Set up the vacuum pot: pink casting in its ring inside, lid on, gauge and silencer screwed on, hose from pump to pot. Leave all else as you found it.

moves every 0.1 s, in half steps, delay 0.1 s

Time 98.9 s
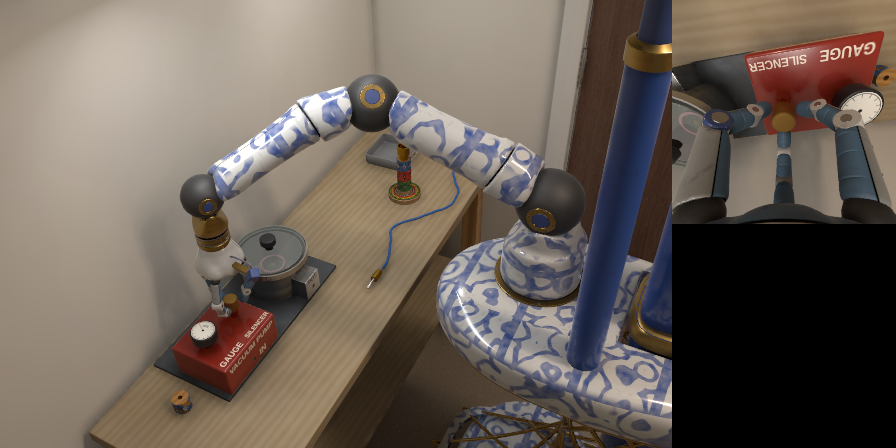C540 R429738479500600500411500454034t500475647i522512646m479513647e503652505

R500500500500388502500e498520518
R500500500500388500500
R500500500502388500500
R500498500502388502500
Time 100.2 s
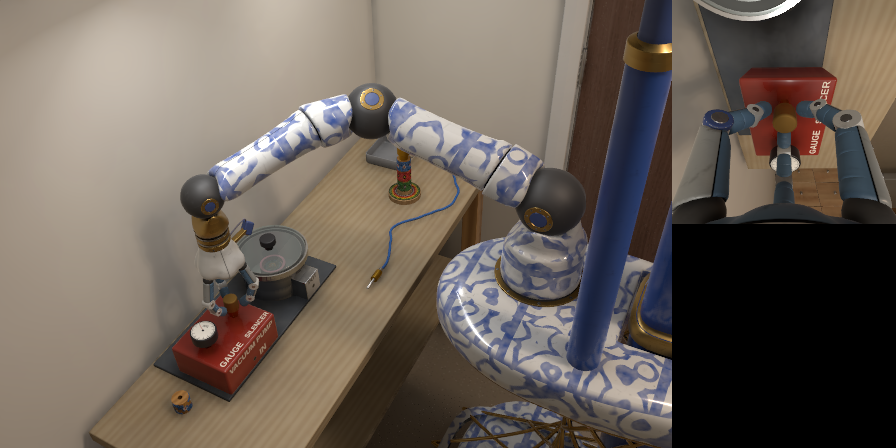C540 R429738479500600500550500413033t500476647i522512646m479512647e502659511

Rt500506500i496498500m505497500
Rt500501500i496498500m501499500
Rt500505498i495497498m506497497
Rt500511494i487492493m515492492
Rt500517491i481489488m520488487
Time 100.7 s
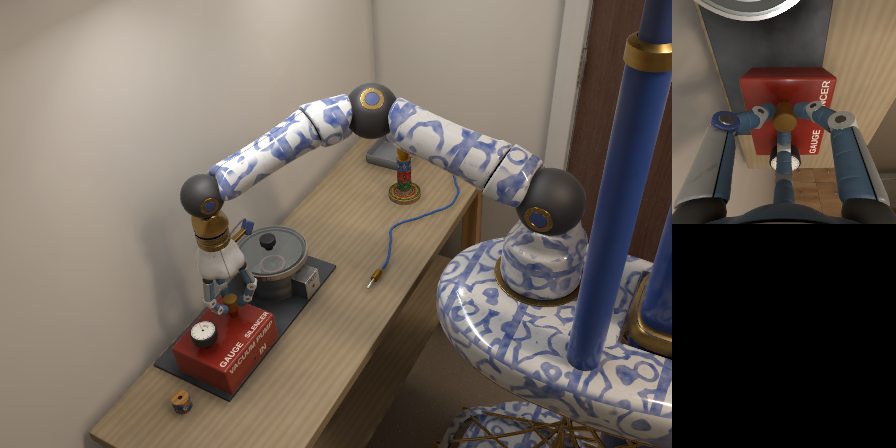C540 R429738479500600500550500413023t500481647i518510647m483510647e502659511

R500500500500502500500m520489488
R500498500500516500500t500515493m519489489
R500498500500534500500
R500498500500560500500
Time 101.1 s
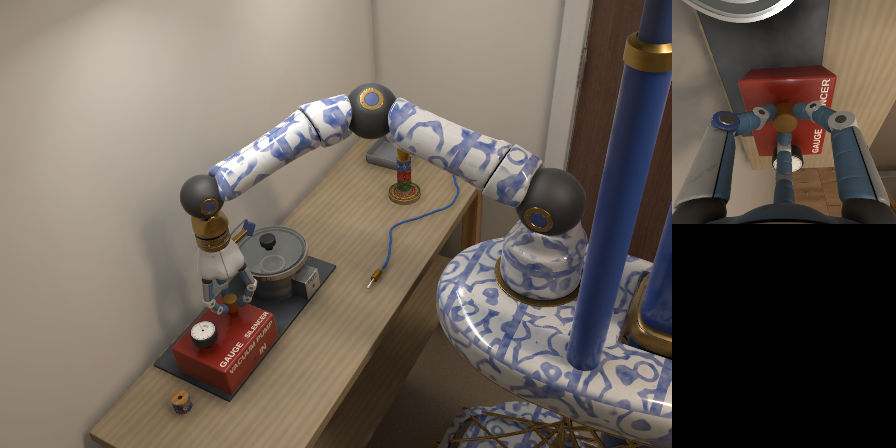C540 R429738479500600500543500410021t500482646i517510646m484510646e502659511

R500498500500584500500t500512495i484492492m515490492e501490494
R500498500500602498500t500513494i483491491m516490491
R500498500500612498500t500515492i481490489m518489489
R500498498500616500500t500517492i479489488m520487488
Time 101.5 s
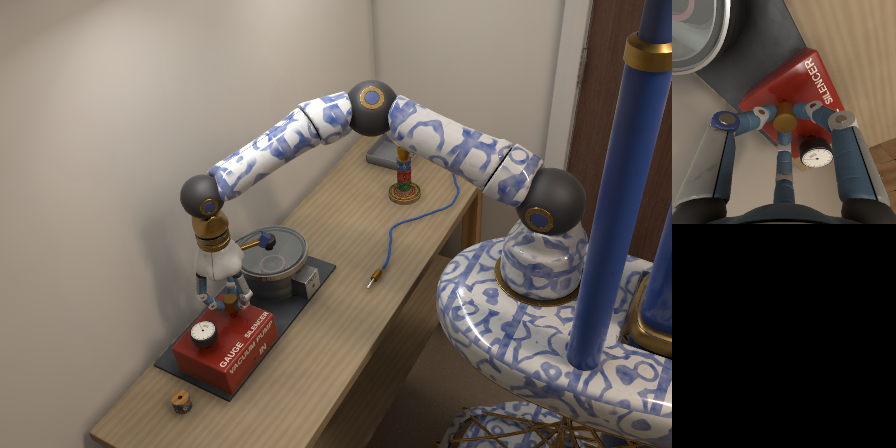C540 R429738479500600500493500400022t500482646i518510646m484510646e502657509

R500498498500616500500t500518491i478489487m521487487e501484488
R500498498498616500500
R500498498498616498500
R498498498498618498500
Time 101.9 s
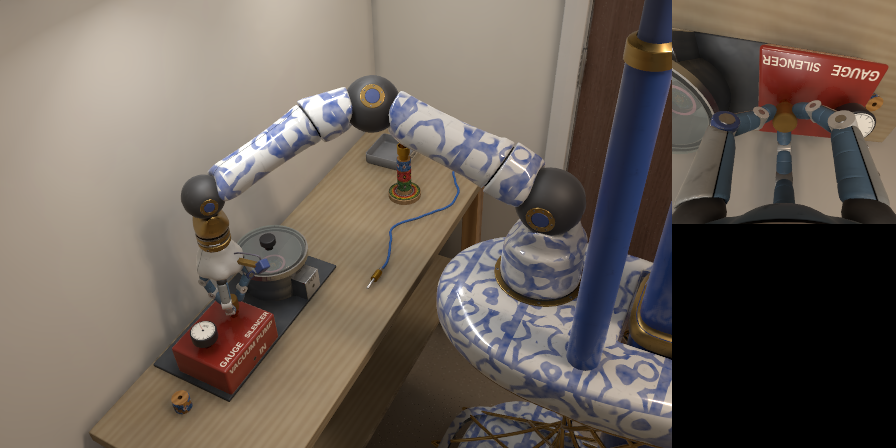C540 R430738479500600500416500446021t500482646i518509646m485509646e503653506

R498498498500618500500
R498498498500616500500e502484482
R498498498500616500500
R496498500498616500500
